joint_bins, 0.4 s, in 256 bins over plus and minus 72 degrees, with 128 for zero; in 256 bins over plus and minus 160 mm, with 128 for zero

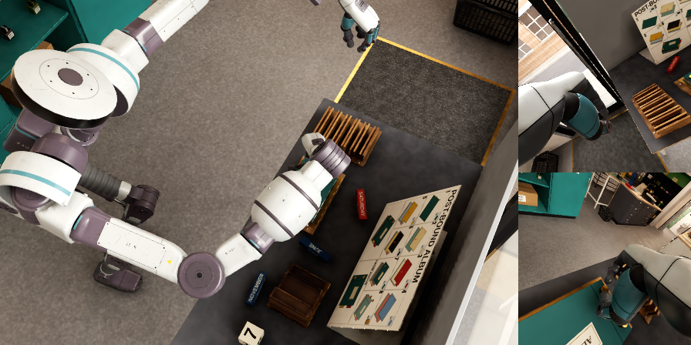R joints 117 13 -69 75 105 -81 -49, 761 166 910, -1 0 -100, -33 94 1, 9, tips 24 38 134, 26 79 135, 9 55 92. L joints -40 116 103 82 91 -80 5, 820 477 1122, -1 -1 -100, -97 26 0, 2, tips 21 -41 153, 24 -74 155, 9 -54 92. Torso joints 276. Base. Camera 845 -683 2372, -14 47 -87, 97 25 -1

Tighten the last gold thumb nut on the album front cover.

128 128 128 128 128 128 129 12 128 130 128 128 126 128 128 128 128 128 128 128 128 128 128 128 5 128 128 128 128 128 128 128 128 128 128 128 128 128
